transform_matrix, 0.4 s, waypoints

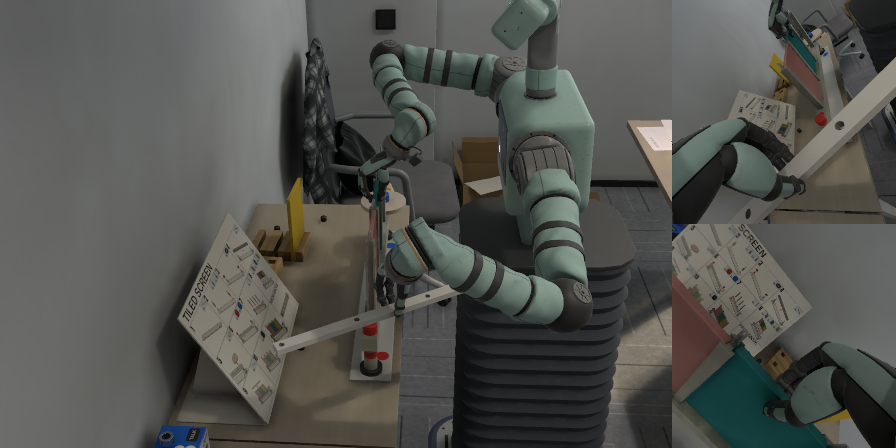R 364 19 296, -2 -2 -100, 100 3 -2, 5, tips 13 27 105, 18 46 105, 3 45 106. L 302 498 332, 0 0 -100, -54 84 0, 17, tips 12 -27 106, 18 -56 105, 4 -57 107. Base. Camera 258 1638 1146, 10 -86 -49, -99 -10 -4
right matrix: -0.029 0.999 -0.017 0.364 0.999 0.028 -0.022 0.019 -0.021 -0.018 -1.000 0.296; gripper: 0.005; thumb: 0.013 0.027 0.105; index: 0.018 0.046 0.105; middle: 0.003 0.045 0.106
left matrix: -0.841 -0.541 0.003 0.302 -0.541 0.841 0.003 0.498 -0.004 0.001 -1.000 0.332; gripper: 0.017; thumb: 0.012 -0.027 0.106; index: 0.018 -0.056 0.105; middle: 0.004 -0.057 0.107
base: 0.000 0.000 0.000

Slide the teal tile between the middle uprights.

right matrix: -0.029 0.999 -0.016 0.364 0.999 0.028 -0.021 0.018 -0.021 -0.017 -1.000 0.291; gripper: 0.000; thumb: 0.012 0.031 0.104; index: 0.017 0.046 0.105; middle: 0.004 0.040 0.103
left matrix: -0.841 -0.541 0.003 0.301 -0.541 0.841 0.003 0.498 -0.004 0.001 -1.000 0.333; gripper: 0.003; thumb: 0.012 -0.042 0.102; index: 0.018 -0.049 0.103; middle: 0.004 -0.048 0.104
